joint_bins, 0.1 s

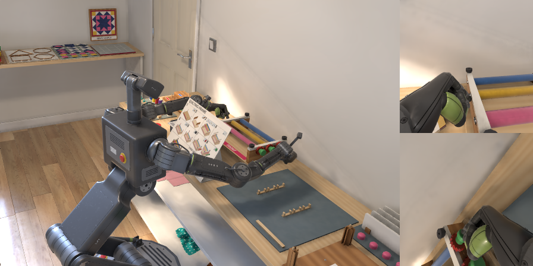R joints 68 38 -46 50 86 -49 87, 742 -302 891, 51 84 -18, 56 -48 -67, 0, tips 21 44 80, 17 48 125, 6 43 74, -10 40 66, -22 39 59. L joints 73 26 -57 53 81 -38 21, 743 125 896, 22 -63 -75, -96 -1 -27, 0, tips 21 -44 80, 17 -47 124, 6 -43 74, -10 -40 66, -22 -38 60. Torso joints 280. Base. Camera -837 -1359 1857, 61 66 -44, 75 -65 6

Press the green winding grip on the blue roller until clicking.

128 128 128 128 128 128 128 0 128 128 128 128 128 128 128 128 128 128 128 128 128 128 128 128 128 128 129 128 128 129 0 128 128 128 128 129 127 128 128 128 128 128 128 128 128 128 128 128 128 128
